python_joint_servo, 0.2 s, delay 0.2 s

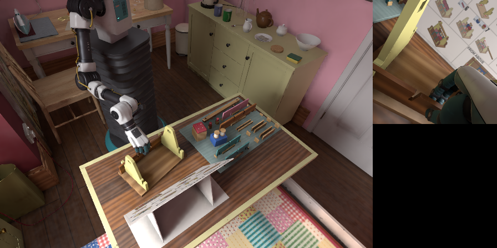R joints 9 25 87 17 -57 13, 499 -412 66, 4 0 -100, 98 -21 3, 7, tips 14 35 125, 21 57 126, 3 57 125, -10 40 66, -22 39 59. Torso joints 410. Base. Camera 996 -862 966, -34 58 -74, 85 53 3
arm.servo_j([0.153, 0.434, 1.512, 0.295, -0.993, 0.223])
arm.gripper.move(0.007)
arm.move_thumb(0.014, 0.035, 0.125)
arm.move_index(0.021, 0.057, 0.126)
arm.move_middle(0.003, 0.057, 0.125)
arm.move_ring(-0.010, 0.040, 0.066)
arm.move_little(-0.022, 0.039, 0.059)
torso.move(0.410)
base.move(0.000, 0.000, 0.000)

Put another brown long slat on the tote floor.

arm.servo_j([0.163, 0.514, 1.693, 0.344, -1.172, 0.288])
arm.gripper.move(0.026)
arm.move_thumb(0.015, 0.026, 0.124)
arm.move_index(0.022, 0.067, 0.126)
arm.move_middle(0.005, 0.066, 0.125)
arm.move_little(-0.021, 0.039, 0.059)
